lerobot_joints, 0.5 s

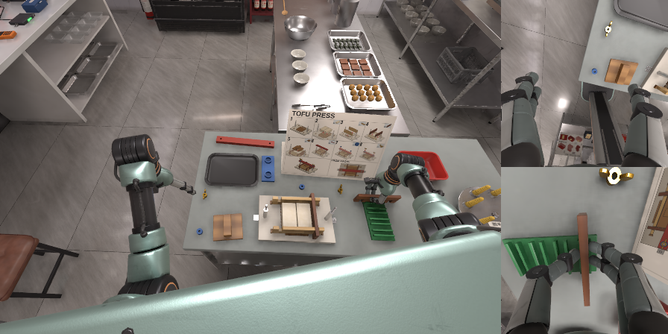R joints 12 36 47 39 -67 -14, 403 -567 866, 0 0 -100, 98 -20 0, 11, tips 0 -14 145, 12 13 147, -12 13 147. L joints 9 -10 107 -10 -115 87, 448 194 1056, 0 0 -100, 0 -100 0, 126, tips 0 75 145, 12 -74 147, -12 -74 147. Torso joints 942. Base. Camera 121 -14 1689, 52 -9 -85, -17 -99 0
{"right_j1.pos": 12.1, "right_j2.pos": 36.0, "right_j3.pos": 47.2, "right_j4.pos": 38.5, "right_j5.pos": -67.3, "right_j6.pos": -13.8, "right_grip.pos": 8, "right_thumb_x.pos": 0.0, "right_thumb_y.pos": -14.4, "right_thumb_z.pos": 145.5, "right_index_x.pos": 11.5, "right_index_y.pos": 13.4, "right_index_z.pos": 146.5, "right_middle_x.pos": -11.5, "right_middle_y.pos": 13.2, "right_middle_z.pos": 146.6, "left_j1.pos": 8.9, "left_j2.pos": -9.5, "left_j3.pos": 106.6, "left_j4.pos": -10.4, "left_j5.pos": -115.2, "left_j6.pos": 87.0, "left_grip.pos": 100, "left_thumb_x.pos": 0.0, "left_thumb_y.pos": 75.1, "left_thumb_z.pos": 145.4, "left_index_x.pos": 11.5, "left_index_y.pos": -74.1, "left_index_z.pos": 146.5, "left_middle_x.pos": -11.5, "left_middle_y.pos": -74.1, "left_middle_z.pos": 146.5, "t1.pos": 941.8, "forward.pos": 0.0, "left.pos": 0.0, "turn_left.pos": 0.0}

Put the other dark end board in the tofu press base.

{"right_j1.pos": 12.1, "right_j2.pos": 36.1, "right_j3.pos": 47.2, "right_j4.pos": 38.5, "right_j5.pos": -67.3, "right_j6.pos": -13.8, "right_grip.pos": 0, "right_thumb_x.pos": 0.0, "right_thumb_y.pos": 6.5, "right_thumb_z.pos": 135.1, "right_index_x.pos": 11.5, "right_index_y.pos": -1.3, "right_index_z.pos": 140.1, "right_middle_x.pos": -11.5, "right_middle_y.pos": -2.4, "right_middle_z.pos": 140.3, "left_j1.pos": 8.9, "left_j2.pos": -9.5, "left_j3.pos": 106.6, "left_j4.pos": -10.4, "left_j5.pos": -115.2, "left_j6.pos": 87.0, "left_grip.pos": 100, "left_thumb_x.pos": 0.0, "left_thumb_y.pos": 75.2, "left_thumb_z.pos": 145.4, "left_index_x.pos": 11.5, "left_index_y.pos": -74.1, "left_index_z.pos": 146.5, "left_middle_x.pos": -11.5, "left_middle_y.pos": -74.1, "left_middle_z.pos": 146.5, "t1.pos": 941.8, "forward.pos": 0.0, "left.pos": -0.1, "turn_left.pos": 0.0}
